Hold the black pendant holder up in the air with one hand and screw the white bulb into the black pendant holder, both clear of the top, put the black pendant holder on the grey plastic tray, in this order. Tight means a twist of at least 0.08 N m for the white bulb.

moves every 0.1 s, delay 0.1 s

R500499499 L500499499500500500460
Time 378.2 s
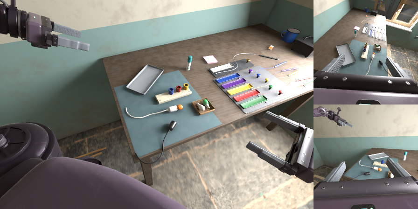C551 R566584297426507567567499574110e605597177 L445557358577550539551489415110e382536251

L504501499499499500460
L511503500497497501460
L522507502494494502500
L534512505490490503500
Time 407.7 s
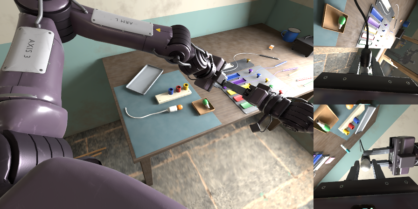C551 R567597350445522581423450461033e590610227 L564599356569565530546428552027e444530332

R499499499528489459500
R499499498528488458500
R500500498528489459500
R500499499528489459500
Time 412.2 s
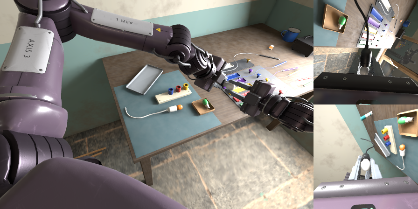C551 R567597350446522581463580453025e604600221 L564599356569566530547428551027e444529332

R498498499473510541500
R498498499473511541500
R498499499472511542500e481513510
R498499499472511542500
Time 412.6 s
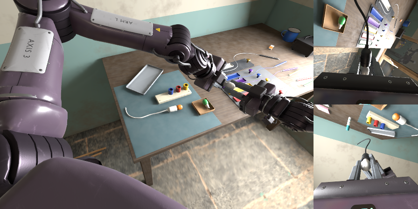C551 R567597350445523580421517441025e597606224 L564599356569565530546427551027e444529332

R498499499473511542500
R499498499473511542500
R499498499472511542500
R499498499472511542500
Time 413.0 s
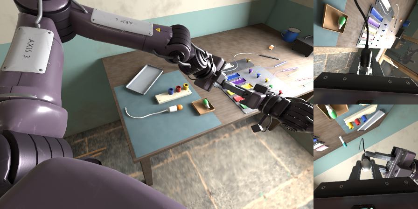C551 R567597350445522580426443465025e590610227 L564599356569565530546427551027e444529332

R499499499473511542500
R499499499473511541500
R499498499472510541500
R499498499472510542500
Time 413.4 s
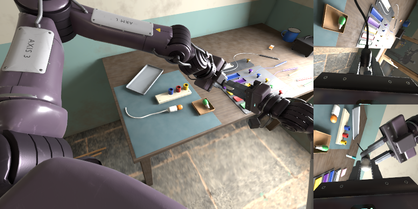C551 R567597350445522580475404509025e583612231 L564599356569565530546428551027e444529332

R499499499473511542500
R499499499475510539500
R499498499485506524500
R499499499495502509500
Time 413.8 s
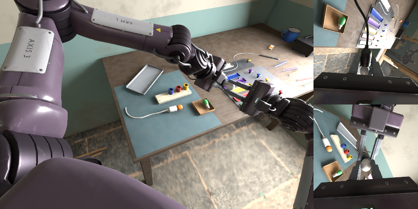C551 R567597350445521580528414542025e577613234 L564599356569566530546428551027e444529332

hold
hold
R499499498501500500510
R499499498501500500508
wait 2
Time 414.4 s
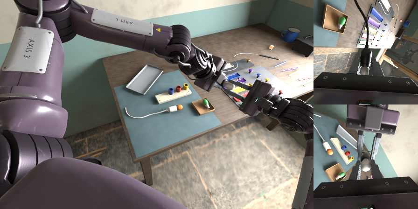C551 R567597350445521581529415543025e577614234 L564599356569566530546428551027e444529332

hold
hold
R500498499502499497500
R500499499513495482500
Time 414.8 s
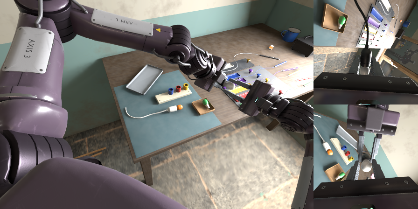C551 R567597350444521580529414542033e577613234 L565599356569565530546428552027e444530332

R500499499524491467500
R501499499528490460500
R501499499529490459500
R500499498529489459500
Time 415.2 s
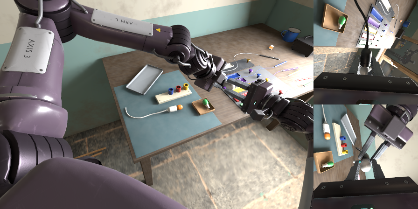C551 R567597350444520580478403509033e584612230 L564599356569565530546428552027e444530332

R499499498528489459500
R499499499528489459500e514493496
R500500499529489459500
R500499499529490459500
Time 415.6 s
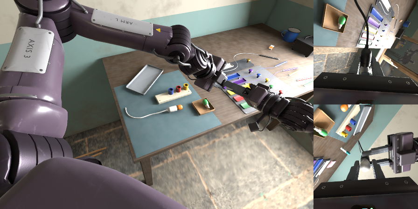C551 R567597350444521580428441464033e590609227 L564599356569565530546428552027e444530332

R500499499529490459500
R500499499528489459500
R500499499528489459500
R500499499529489459500
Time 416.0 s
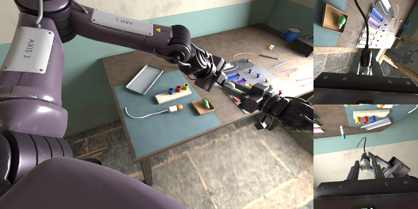C551 R567597351444521580421513440033e598605225 L564599356569565530546428551027e444530332

R499500498529489459500
R499499498529490459500
R499499499529490459500
R500499499529489459500
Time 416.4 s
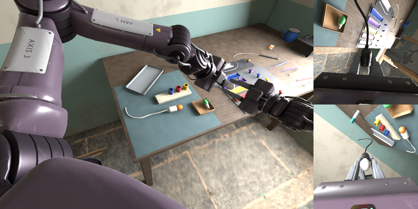C551 R567597350444522580461579452033e604600222 L564599356569565530546428552027e444530332

R500500499528489459500
R500499499529490458500
R499499499529490459500
R499499499528489459500
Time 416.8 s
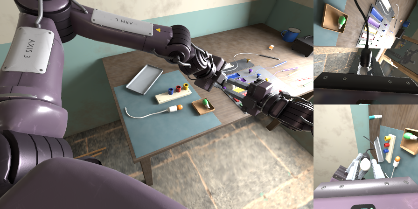C551 R567597351445522581525596492033e609594220 L564599356569565530546428552027e444530332

R500499499529489459500
R500499499529489459500
R499499499529490459500
R500499499529490459500
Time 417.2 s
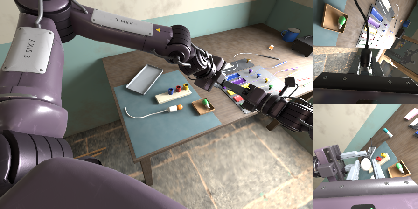C551 R567597351445521581574556536033e614588219 L564599356569565530546428552027e444530332

R499500499528489459500
R499499499528489458500
R499499499527490461500
R500499499517494477500
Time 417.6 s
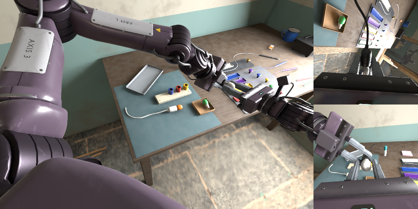C551 R567597351445521581580483558033e617582219 L564599356569565530546428552027e444530332

hold
R499499499500500499500
R499499499500500500493
hold
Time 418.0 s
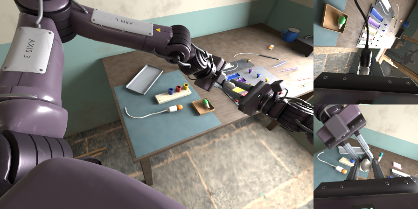C551 R567597351445520581574467559033e617581219 L564599356569565530546428552027e444530332

hold
hold
hold
R499499499500500500493
